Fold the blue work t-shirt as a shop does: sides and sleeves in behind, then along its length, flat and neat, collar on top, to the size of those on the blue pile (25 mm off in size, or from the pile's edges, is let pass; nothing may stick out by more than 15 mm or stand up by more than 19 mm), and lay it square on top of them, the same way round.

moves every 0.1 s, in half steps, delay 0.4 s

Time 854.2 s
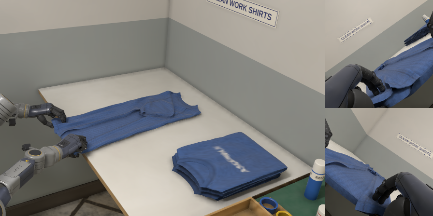C529 R434724564537574556542433562024t515526624i524565625m507566626r490540564l479540558e394697442 L404724611566574514428567485022t515472624i524435625m507434626r490459564l479461558e371670540

R499500501t502518492i498487495m499488495r500500497l501501498 L501498501t502481491i498513495m499513495r500500497l501499498
R500498503t502519491i498486495m499487495r500500497l501501498 L501496501t502480490i498514495m499513495l500499498
R500498503t503521490i498485495m499485494l500500498 L501496501t503479489i497515494m500514494r500500497l500500498
R500496503t503523489i498484494m499484493r499501497l500500498 L501496501t503477488i497517494m500515493l500500498
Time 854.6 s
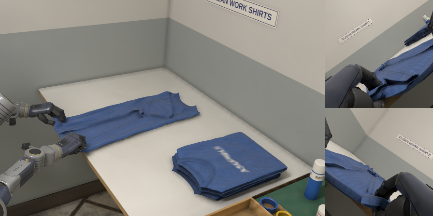C529 R434723564537574556541433561001t516542620i522558624m506558623r491540562l479540557e395696442 L404724610566574514428568485001t516457620i523441624m506441623r490459562l479461556e371670540

R499496501t503525487i498482493m499483492l500500498 L501494501t503476487i497517493m500515492r499499498l500499498
R499496501t504527486l500500498 L501494501t503475487i498518493m499516492
R499494501i496482492m500483491r500501499l500501498 L500494500r500499499l500499499
R497494503t502529485m495482491r500501499 L500494500t503474486r500499499l500499499
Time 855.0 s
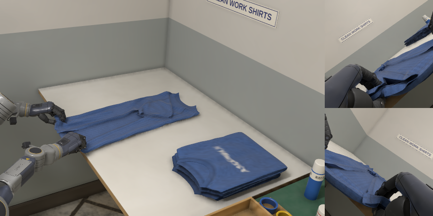C529 R434723565537574556542433562000t516541621i522556624m505556624r491540559l479541554e396696442 L405723610566574514428567485000t516456620i523441624m506443624r491460559l479460554e371669540

R497496503i496481492r500501499l500501499 Lt502473486i495519493m496517492
Rr500501499 Li495519492r500499499
Rt505529485m500483490 Lt502472485r500499499
Ri501480491 L499498501t502471484i496520491m495518490
